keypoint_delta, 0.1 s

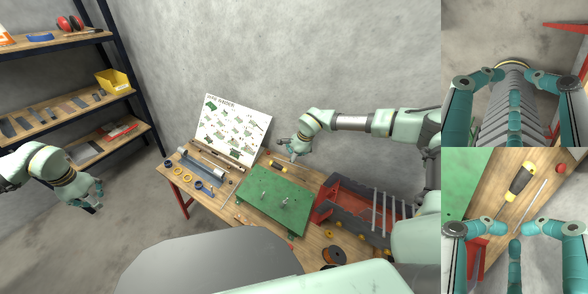R 348 551 475, 10 98 17, 51 -20 83, 21, tips 0 -19 133, 16 9 132, -16 9 133. L -453 534 243, 0 100 0, 8 0 100, 32, tips 0 24 146, 20 -12 146, -21 -12 147. Base. Camera 1521, 0 72 69, 100 0 0

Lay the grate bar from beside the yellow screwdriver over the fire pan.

R515516529500500497504498505t500500500i500501501m500500500 L500500500500500504500500495t500500500i500499500m500500500 B500500500
